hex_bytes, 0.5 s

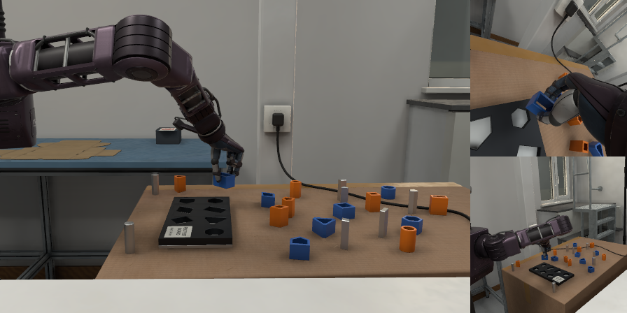R -23 239 1000, 1 100 1, 71 -1 70, 26, tips 12 18 105, 20 56 105, 5 57 105, -8 35 48, -18 34 44. Base. Camera 321, 0 19 98, 100 -1 0

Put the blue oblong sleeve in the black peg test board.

6735419198057F14E5DCD8017F4801800800800800800800800800800800800800800800800
